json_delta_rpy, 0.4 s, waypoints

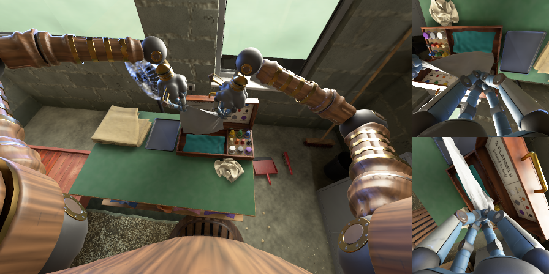R 600 -41 1132, 7 21 -98, 26 -95 -19, 0, tips 0 -8 180, 10 1 181, -1 11 184, -10 2 183. L 629 152 1139, 6 -20 -98, -69 70 -18, 0, tips 0 11 182, 12 4 184, -1 -7 182, -11 1 182. Camera 105 3 1707, 53 4 -85, 7 -100 0

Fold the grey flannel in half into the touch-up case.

{"right": {"position": {"x": 15.7, "y": 0.9, "z": -3.2}, "rotation": {"roll": 0.1, "pitch": -0.2, "yaw": -3.3}, "thumb": {"thumb_x": 0.0, "thumb_y": 26.7, "thumb_z": -18.6}, "index": {"index_x": -38.6, "index_y": -0.3, "index_z": -30.2}, "middle": {"middle_x": 0.7, "middle_y": -46.5, "middle_z": -32.8}, "ring": {"ring_x": 44.1, "ring_y": -2.6, "ring_z": -32.3}}, "left": {"position": {"x": 21.0, "y": 1.1, "z": -1.3}, "rotation": {"roll": 0.1, "pitch": -1.3, "yaw": 0.4}, "thumb": {"thumb_x": 0.0, "thumb_y": -30.5, "thumb_z": -20.4}, "index": {"index_x": -44.9, "index_y": -4.0, "index_z": -32.5}, "middle": {"middle_x": 1.0, "middle_y": 43.4, "middle_z": -30.4}, "ring": {"ring_x": 41.7, "ring_y": -1.3, "ring_z": -31.0}}}
